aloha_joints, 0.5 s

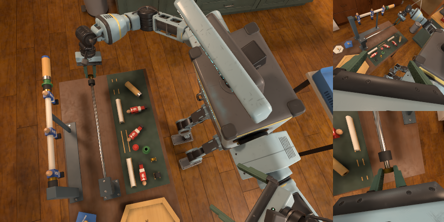R joints 75 57 -48 85 -95 82 -69, 561 -376 138, 20 33 -92, 98 -6 19, 26. L joints 55 101 27 120 -31 84 -2, 253 291 557, 37 -65 -66, -83 -55 8, 110. Torso joints 457. Base. Camera 445 239 1075, -19 -32 -93, -95 31 9
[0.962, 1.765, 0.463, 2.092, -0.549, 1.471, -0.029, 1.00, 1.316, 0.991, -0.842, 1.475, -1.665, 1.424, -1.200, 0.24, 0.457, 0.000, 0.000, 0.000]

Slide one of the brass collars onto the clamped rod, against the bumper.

[0.962, 1.765, 0.463, 2.092, -0.549, 1.470, -0.029, 1.00, 1.318, 0.984, -0.846, 1.489, -1.671, 1.423, -1.179, 0.00, 0.457, 0.000, 0.000, 0.000]
